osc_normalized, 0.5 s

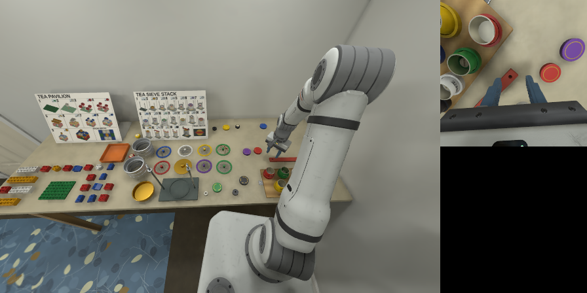R 515 -58 77, -1 0 -100, 55 83 -1, 44. Base. Head 8 51. Camera -1 161 731, 62 9 -78, 14 -99 0

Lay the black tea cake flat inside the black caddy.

[0.564, 0.442, -0.002, -0.003, -0.003, 0.000, 0.20, 0.000, 0.000, 0.000, 0.000, 0.000]
